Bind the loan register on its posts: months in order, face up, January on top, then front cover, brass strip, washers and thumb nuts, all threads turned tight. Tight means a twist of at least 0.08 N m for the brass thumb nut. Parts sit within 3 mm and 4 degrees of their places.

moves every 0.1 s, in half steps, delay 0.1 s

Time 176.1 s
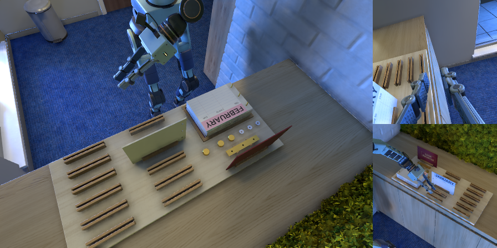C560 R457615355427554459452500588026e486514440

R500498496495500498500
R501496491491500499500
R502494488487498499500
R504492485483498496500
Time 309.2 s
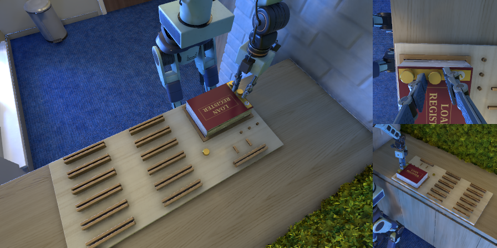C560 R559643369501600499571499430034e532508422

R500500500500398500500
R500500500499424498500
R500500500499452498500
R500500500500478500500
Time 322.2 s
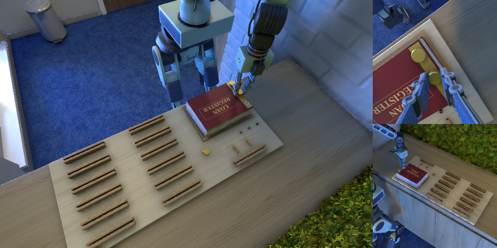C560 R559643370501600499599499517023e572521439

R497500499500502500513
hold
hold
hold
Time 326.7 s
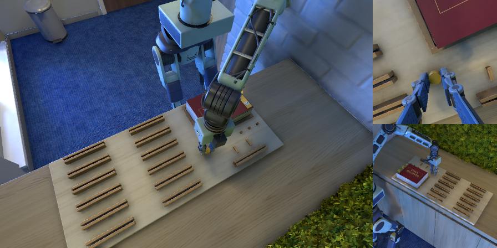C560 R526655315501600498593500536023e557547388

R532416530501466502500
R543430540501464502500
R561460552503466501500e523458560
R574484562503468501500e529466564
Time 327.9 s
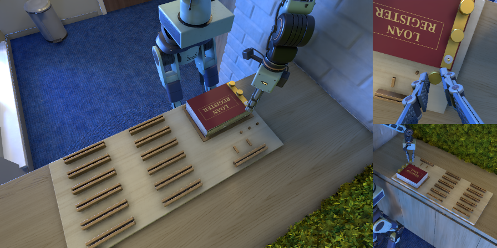C560 R566638351500600498549502587023e567522426

R515510515
R508506508502498499500
R505502502500498500500
hold
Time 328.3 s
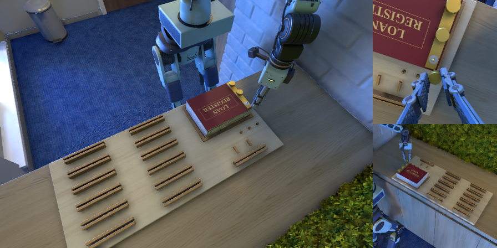C560 R571640355500600499544501590023e568521428

R500500500
hold
hold
R486500508
R473502518499500498500
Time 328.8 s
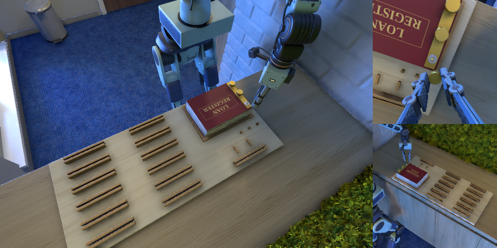C560 R571640355500600499544501590023e568521428

R469504520
R476504515
R484506509
R493504505
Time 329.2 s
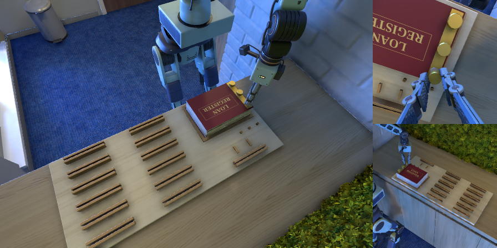C560 R565641359501600498544501590023e565519430

R498504501
R500506500
R500508500
R500506500
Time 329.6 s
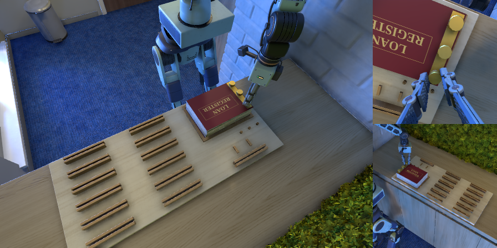C560 R565642359501600498544501590023e565519429

hold
hold
R501500502
R501498502
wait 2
R498498501502540499500
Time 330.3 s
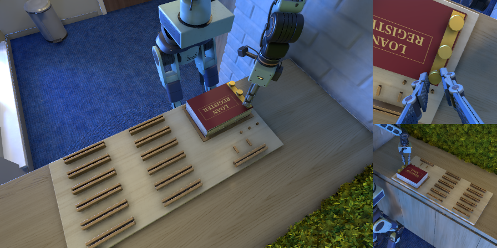C560 R565642359501600498544501590023e565519429

R498500501502582499500
R498500501500598500500
R498500501500592500500
R498500501502572499500e533526512
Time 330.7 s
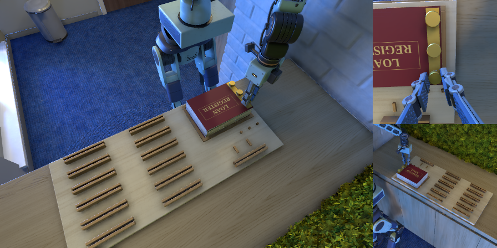C560 R565642359501600498580500560023e569522431

R498500501502548499510
R498500501500524500500
hold
hold
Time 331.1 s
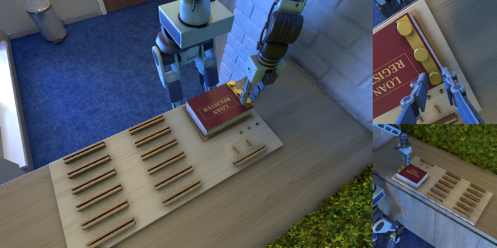C560 R565642359501600498597499524033e574525433

R499502498500492500500
R499500498500454500500
R500500500501412502500
R501500502501394502500
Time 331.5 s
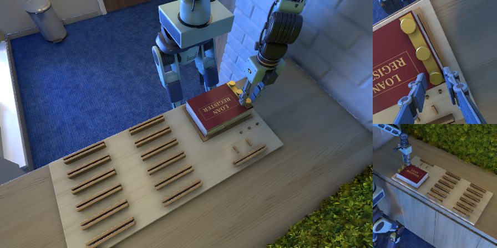C560 R565642359501600498592500538034e573524432

R502500499500390500500
R502498499500390500500
R500498500500392500500
R500500500500390500500
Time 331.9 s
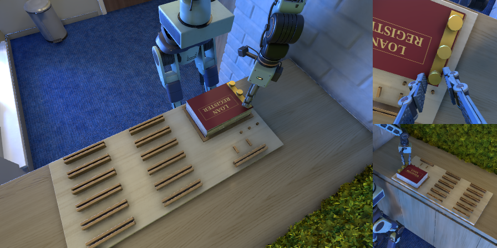C560 R565643359501600499545501589034e564519429

R500500500500392500500
R500500500499392498500
R500500500500390500500
R500500500498390501500
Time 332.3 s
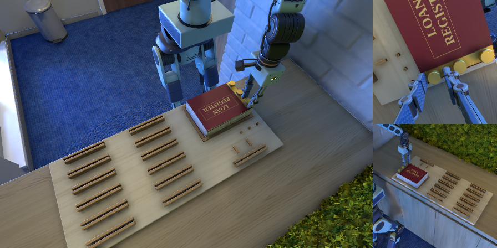C560 R565643359501600499464501593034e556515425

R502498499500388500500
R500498500500392500500
R500500500500392500500e478494490
R501500502500390500500
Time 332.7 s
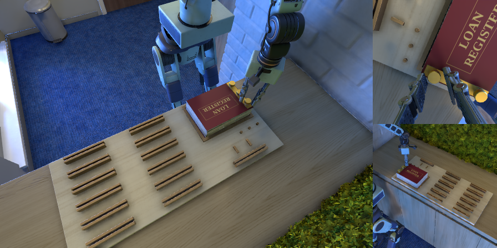C560 R565642359501600499404501527034e549513422

R501500502500390500500
R499500498498392501500
R500500500498392501500
R500500500500392500500
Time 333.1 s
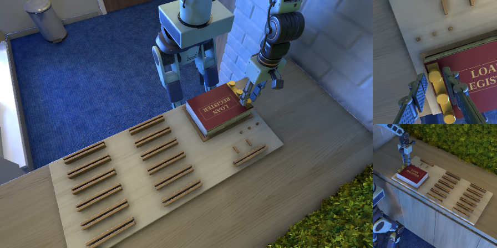C560 R565642359501600499416500446034e544512420

R500500500500392500500
R500500500500392500500
R500500500498388501500
R500500500498392501500
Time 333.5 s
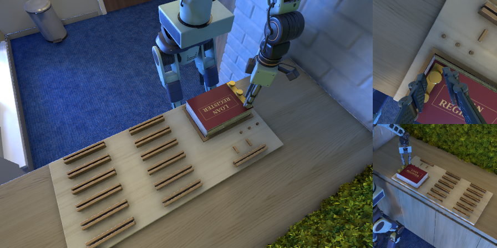C560 R565643359501600499482499402034e538512417

R500500500500396500500
R500500500500422500500
R500500500498452501500
R501500502500476500500
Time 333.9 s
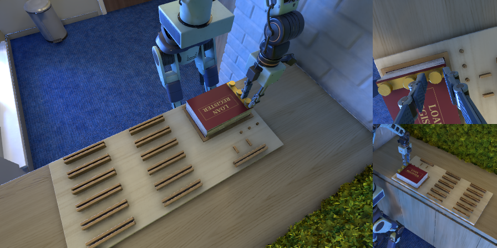C560 R565642359501600499548498412034e534512415

R500500500500494500500
hold
R500500500500502500466
hold
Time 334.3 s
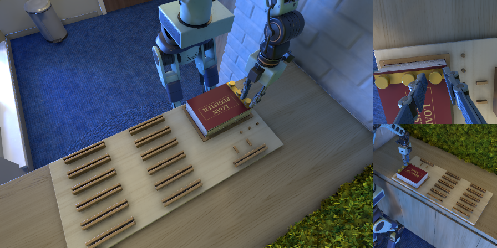C560 R565643359501600499561498421034e533511415

R500500500500500500500
hold
hold
hold
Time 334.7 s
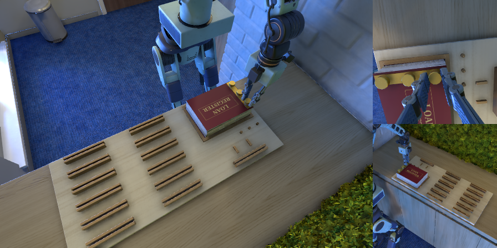C560 R565643359501600498561498421024e533511415

hold
hold
R498500501500546500500e517500508
R498500501502592499500
R498500501502610499500
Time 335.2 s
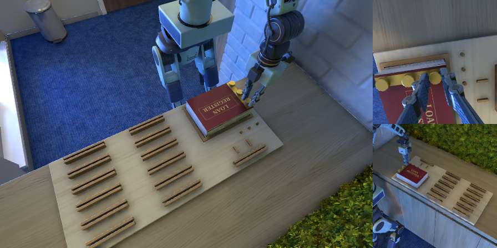C560 R565643359501600498558498419023e534511415

R499500503502612499500
R499500503503614501500
R499500503503612501500
R497500503502610499500
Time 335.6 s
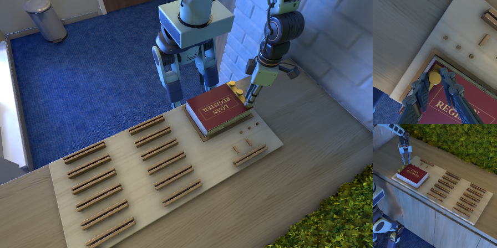C560 R565642359501600498470499405023e539512418

R497500503502610499500
R497500503502612499500
R497500503504612498500
R497500503504612498500e532506513
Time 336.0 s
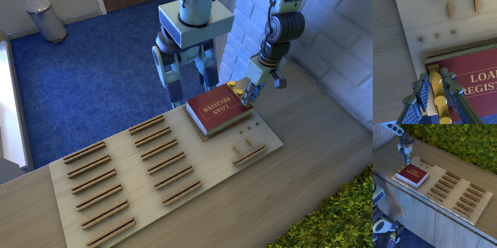C560 R565642358501600498415500448023e544512420

R500500504502612499500
R500500504502612499500
R500500504502612499500
R500500504502612499500
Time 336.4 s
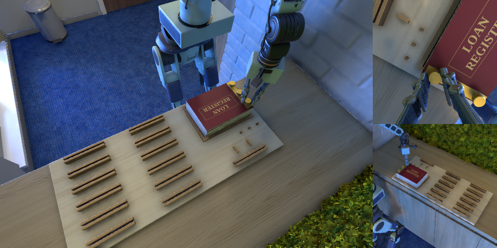C560 R565643358501600498407502538023e551514423

R499500503502610499500
R499500503502612499500
R499500503500610500500
R499500503500610500500
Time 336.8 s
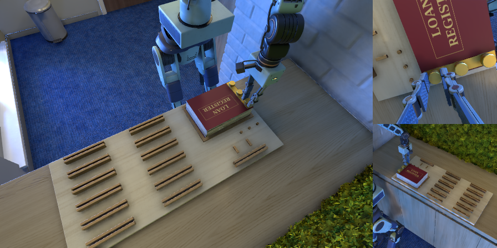C560 R565643358501600499457502590023e557516426

R499500503502612499500
R499500503502610499500e545522518
R499500503500612500500
R499502503501610502500
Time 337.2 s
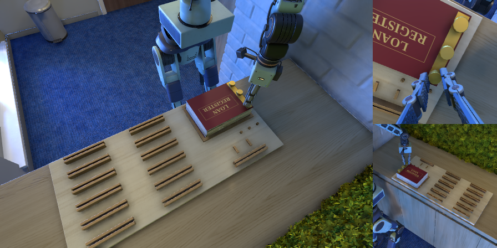C560 R565643359502600499546500589023e565519429

R498500501503606501500
R498500501503582501500
R498500501500552500510
R498500501500526500500
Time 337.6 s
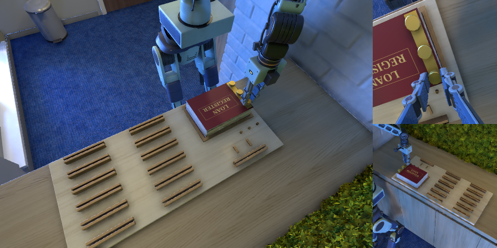C560 R565642359501600499592500540023e573524432

hold
hold
R500500500500492500500
R500500500500454500500
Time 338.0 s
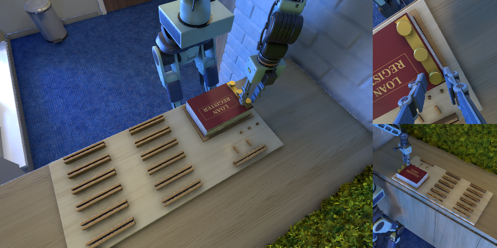C560 R565643359501600499597499524033e574525433

R500500500500412500500
R500500500500394500500
R500500500498390501500
R500500500498390501500
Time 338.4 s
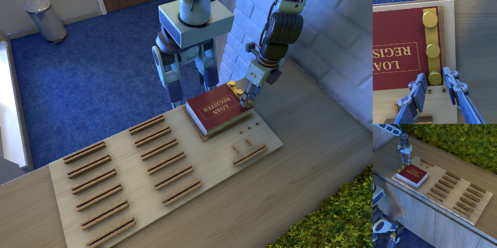C560 R565643359501600499570500571034e568521430

R500498500500392500500
R500498500500390500500
R502500499500390500500
R500500500500390500500
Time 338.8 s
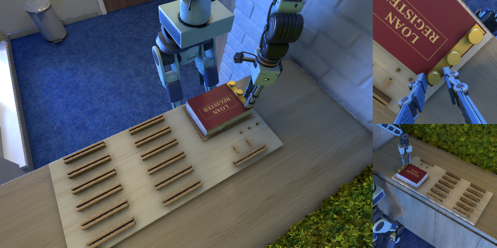C560 R565643359501600499506501600034e559516427

R502500499498390501500e474490489
R500500500498390501500
R500500500500392500500
R500500500500392500500
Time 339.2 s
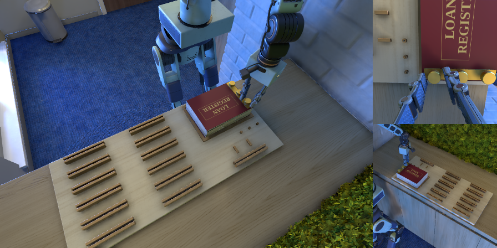C560 R565643359501600498422502563033e553514424

R500500500500390500500
R500498500501392502500
R500500500498390501500
R500500500498392501500
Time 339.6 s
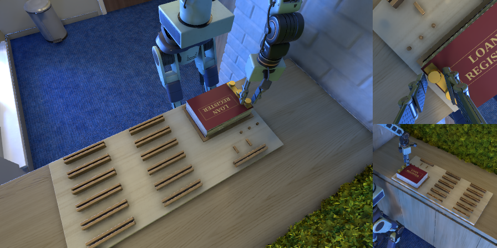C560 R565643359501600499400501496034e546513421

R500500500500390500500
R500500500500390500500
R500500500500392500500
R500498500498392501500e484498494
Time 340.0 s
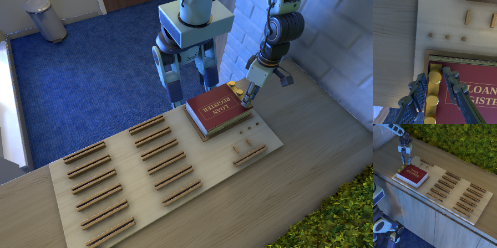C560 R565643359501600499444500417033e541512418

R500500500498390501500
R501500502501390502500
R500500500500396500500
R500500500500420500500
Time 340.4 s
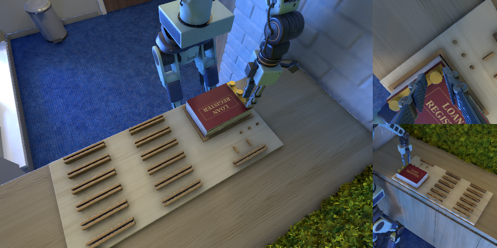C560 R565643359501600499512498401033e537511416

R500500500498450501500
R502500499500476500500
R500500500
R500500500500500500500
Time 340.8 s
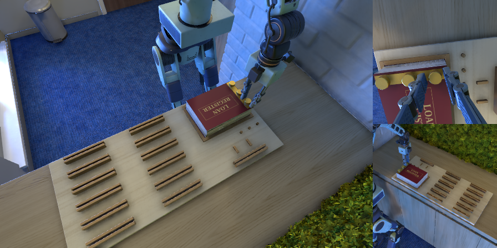C560 R565643359501600499561498421033e534511415

R500500500500500500467
hold
R500500500
hold
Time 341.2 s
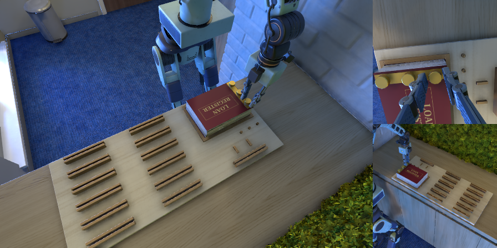C560 R565643359501600499562499421027e534512415

hold
hold
hold
hold
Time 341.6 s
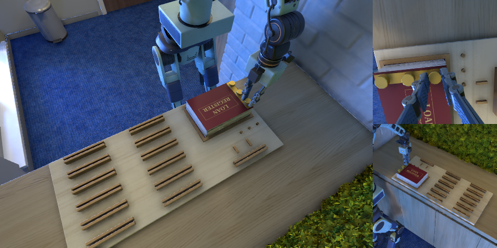C560 R565643359501600499561499421024e534512415

R499500503500548500500
R499500503500594500500
R499500503502610499500
R499500503502610499500
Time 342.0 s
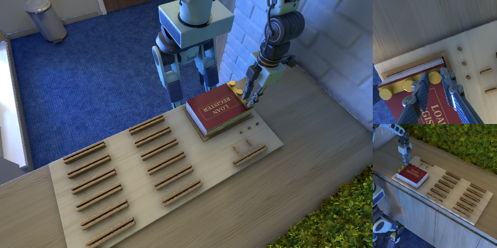C560 R565643359501600499531498405024e536511416

R499500503502610499500
R499500503502612499500
R499500503502610499500
R499502503502610499500
